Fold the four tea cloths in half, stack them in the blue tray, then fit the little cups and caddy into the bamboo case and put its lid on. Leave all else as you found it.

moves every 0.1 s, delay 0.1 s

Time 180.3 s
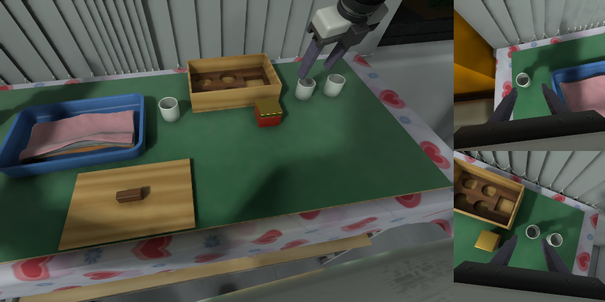C553 R561582374497594534594492532064e611510294 L353584340481587545597510523067e372538236 E488553

R538501517496514503503 L490501508499485494504
R535505516496514504500 L492504507500485494500
R527513514497511503500 L492510509500488496500
R515525511 L490519512500493498500
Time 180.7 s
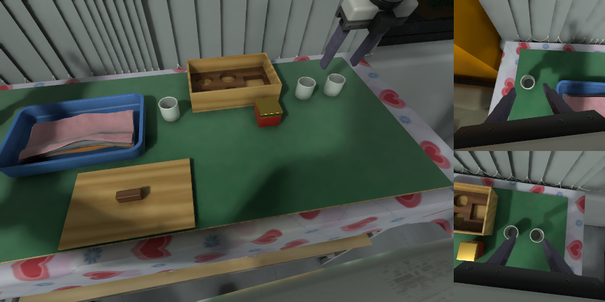C553 R578583381498596527599499511071e611513295 L348585344479589540590502544074e376538244 E488553

R506532509e495510507 L490526512500497499500
R502531507e495509506 L492528509
R500525504e496509506 L495525506
R500520502e497508505 L497520505
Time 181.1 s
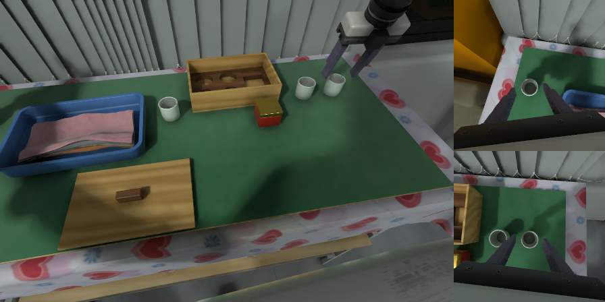C553 R582597386498596526600500507071e609519298 L344597349479590538587500550074e380541252 E488553

R500514502 L498514504
R500509502 L499509502
R500504501 L499505501
hold
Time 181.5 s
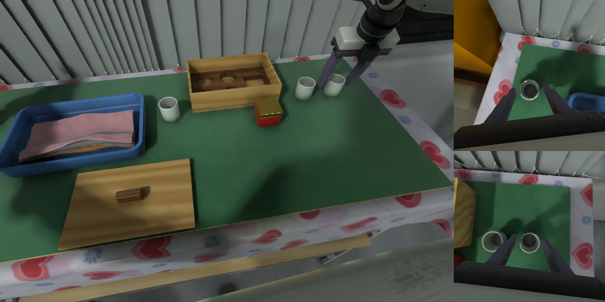C553 R582602386498596527600500507071e608521299 L343602350479590538587500550074e381543253 E488553

hold
R500500500
hold
R500500500500500500496 L500500501500500500496
L500500502
hold
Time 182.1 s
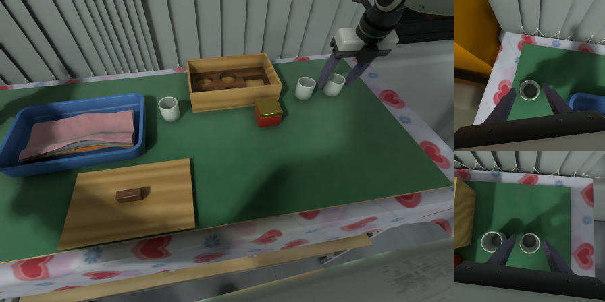C553 R582602387498596527600500507071e608521299 L343603350479590538587500550074e382543254 E488553

L500500501500500500496
R500500500500500500496
L500500501500500500497
hold
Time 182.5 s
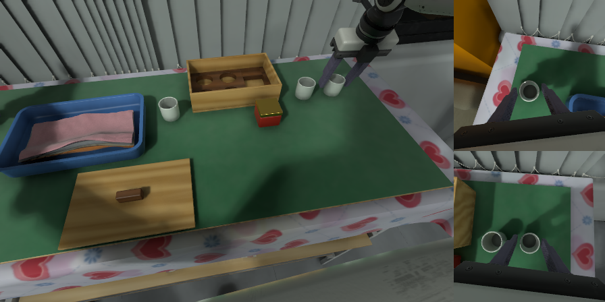C553 R582602387498596527600500507063e608521299 L343603351479590538587500549066e382543254 E488553

hold
R500500500500500500496 L500499499500500500496
hold
R500500500500500500496 L500500500500500500496
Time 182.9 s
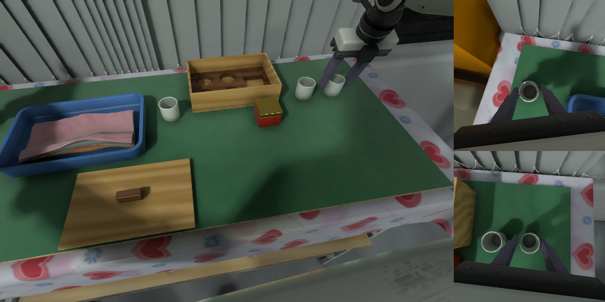C553 R582602387498596527600500507059e608521299 L343602351479590538587500549059e382543254 E488553

hold
R500500500500500500496 L500500500500500500496
hold
R500500500500500500496 L500500500500500500496
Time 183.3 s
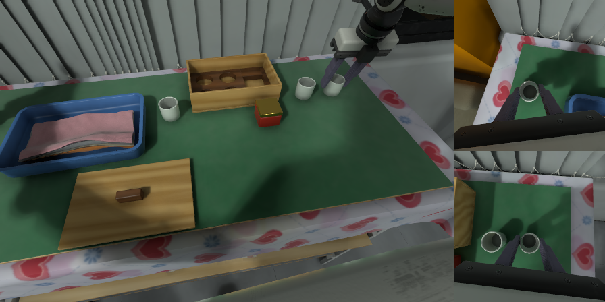C553 R582602387498596527600500507051e608521299 L343602351479590538587500549051e382543254 E488553

hold
R500500500500500500496
hold
L500501500500500500496
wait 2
R500499501 L500497500
R500498501 L500493500
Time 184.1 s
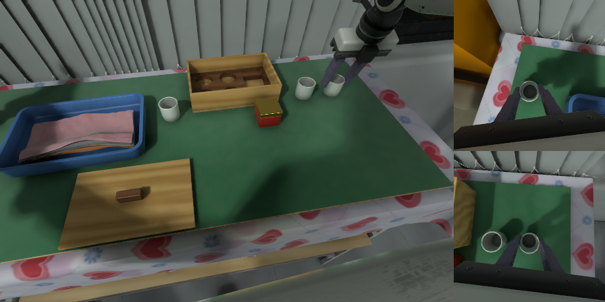C553 R582602387498596527600500507049e608521299 L343602351479590538587500549049e382543254 E488553

R499496500 L500486500
R499493499 L500479500
R500491499 L500470500
R501490500 L503466500
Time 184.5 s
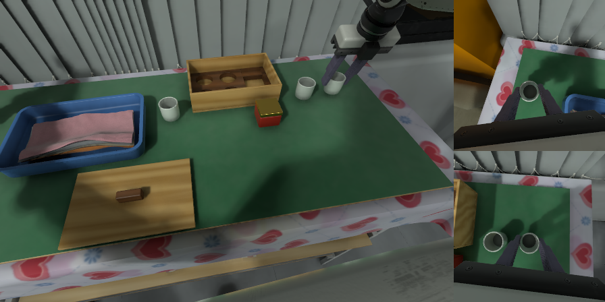C553 R582600387498596527600500507049e608520299 L343595351479590538587500549049e382541254 E488553

R500488500 L514467503
R500486500 L526472505499502500500e500486500
R500484500 L535483506499503500500
R500484500 L541493507500503500500
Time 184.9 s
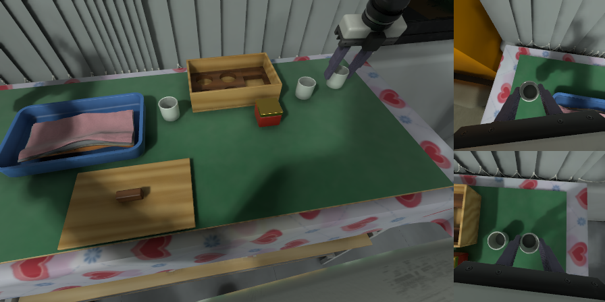C553 R582594387498596527600500507049e608518298 L351581352479590538588500548049e382535255 E488553

R500483500e499491499 L543499508500503500500
R500484500e498490500 L543501508500503499500
R499483500 L544501508500503499500
R497484501 L544500508500503500500
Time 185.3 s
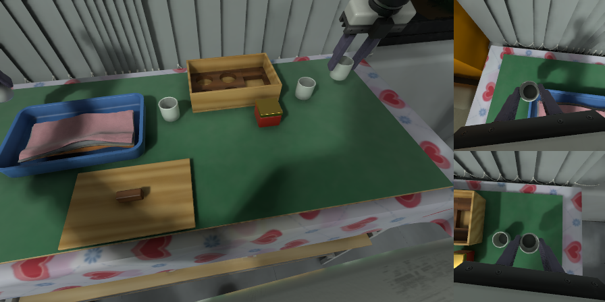C553 R582587387498596527600500507049e608516298 L370581356481590539590500544049e382535256 E488553

R493486502 L543500508500503500500
R490489502500501500500 L543500508500504499500
R487492503500502500500 L544500508500504499500
R485496503 L543500507500503500500
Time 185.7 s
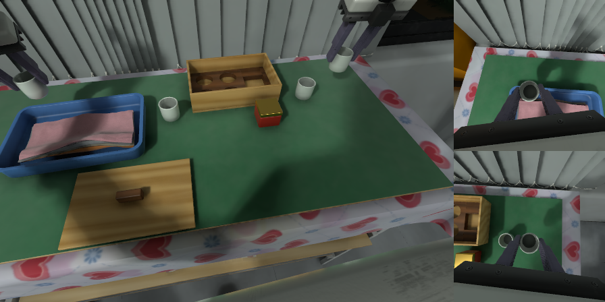C553 R579582387498596527600500506049e606513298 L389581359483590540592500539049e386536260 E488553

R484499503500501500500 L543500508500503500500
R484500503500501500500 L544500508500503500500e515498516
R484500503500501500500 L543500508500503500500e516497516
R484500503500501500500 L543499508500503499500e518498517
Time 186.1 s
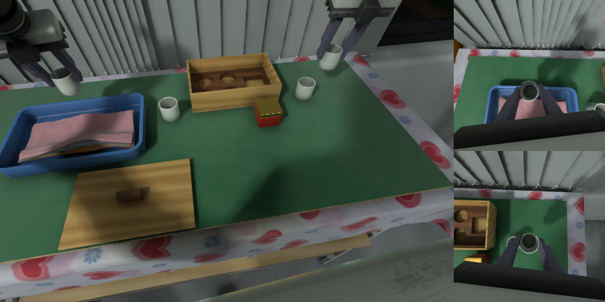C553 R572581389499596526600500504049e602513301 L409581363484590541593500535049e391536266 E488553

R484499504 L543499508500503499500e518498515
R483499504500501500500 L543499508500503500500
R484500503500502500500 L544500507500504500500
R484500503 L544500507500504500500
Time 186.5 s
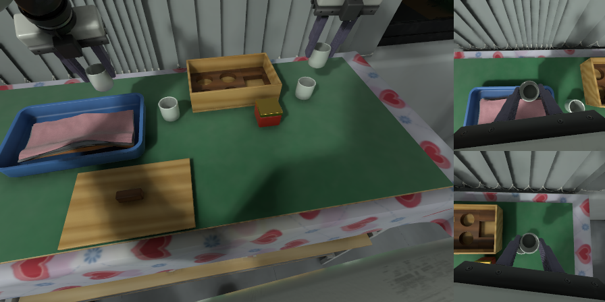C553 R565581390500596526600500503049e597512304 L428581367487590541595500531049e400535274 E488553

R484500503501501501500 L543500508500503500500
R484500503 L543500508501503500500
R484500503500501500500e486497505 L543500508501503500500
R484499503 L543500508500503500500
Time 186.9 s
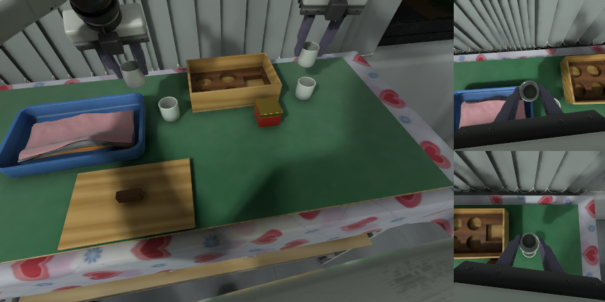C553 R557581392499596527600500501049e592512306 L447581370488590542596500526049e411535281 E488553

R484499504500501500500 L543499508500503500500
R484500503500502500500 L544499508501503500500e533495511
R485500503 L542499507501503499500e532493510
R485500503500501500500 L539499506500503499500
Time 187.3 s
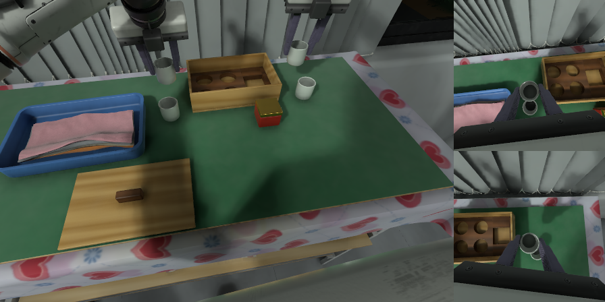C553 R550581393500596527600500499049e585512308 L467581373490590542598500522049e426534286 E488553

R486500502 L535500506500503500500
R489500502500501500500 L532500506501502500500
R490499502 L527499505501502500500
R491499502 L522499504
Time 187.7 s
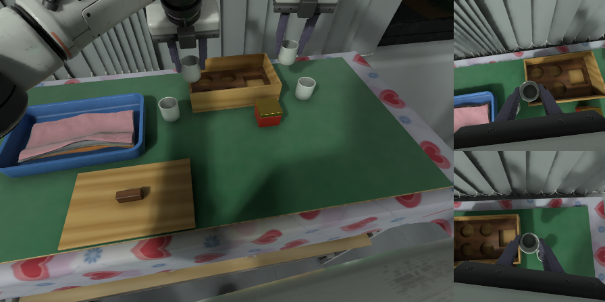C553 R545581394501596526600500497049e580513310 L482581376492590543598500519049e440532288 E488553

R493500501 L517501503500501500500
R496500501501501500500 L512503502500501500500
R497500501 L506503502
R498499500500500500500 L502504501
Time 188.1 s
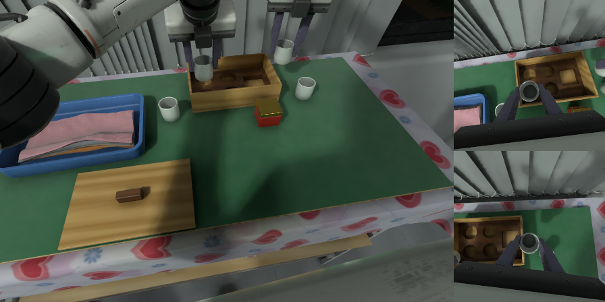C553 R542581395501596527600500496049e577513310 L488582377493590543599500517049e449532288 E488553

hold
R499500500
hold
hold
hold
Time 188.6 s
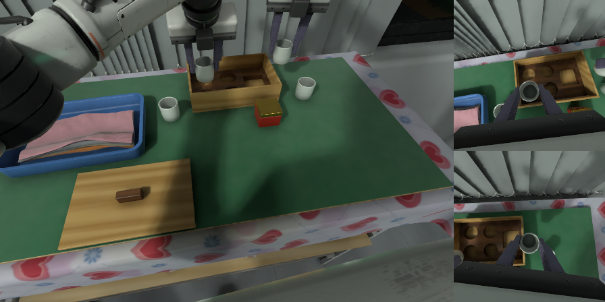C553 R542581395501596527600500497049e577513311 L489583377493590543599500517049e450532288 E488553

L500502499
L500505499
L500506499
L501505500
L501505500
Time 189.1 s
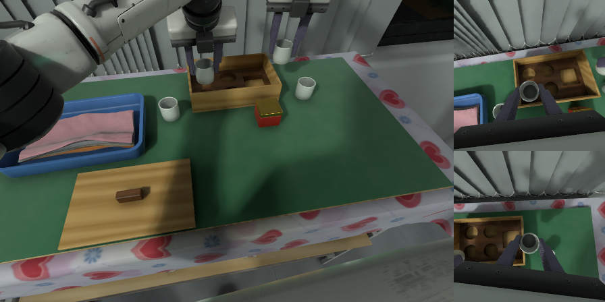C553 R542581395501596527600500497049e577513311 L489585377493590543599500517049e449533288 E488553

L501506499
L500506499
L499505500
L500505500
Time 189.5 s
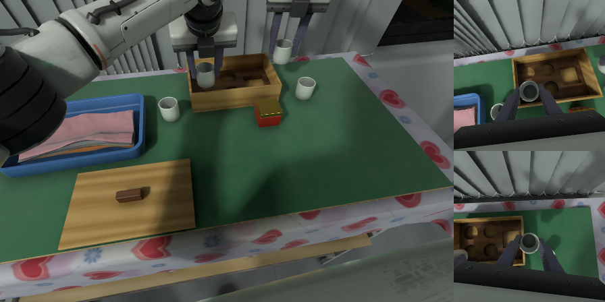C553 R542581395501596527600500497049e577513311 L489587377493590543599500517049e449535288 E488553

L500506500
L500506500
L500505500
L500505500
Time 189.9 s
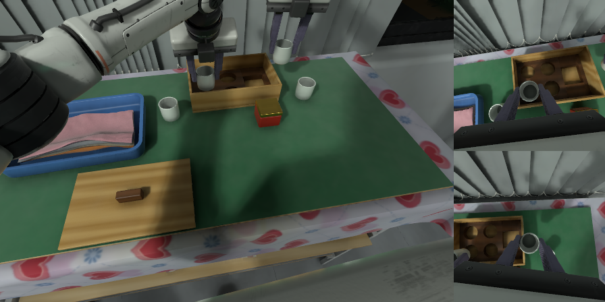C553 R542581395501596527600500497049e577513311 L489590377493590543599500517049e449536288 E488553

L500505500
L500505500
L500505500
L500506500
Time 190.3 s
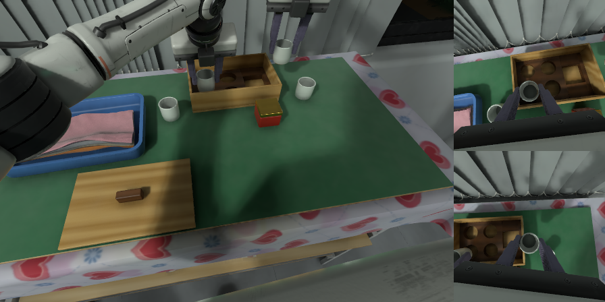C553 R542581395501596527600500497049e577513311 L489592377493590543599500517049e449537288 E488553

L500506500
L500505500
L500505499
L500506499
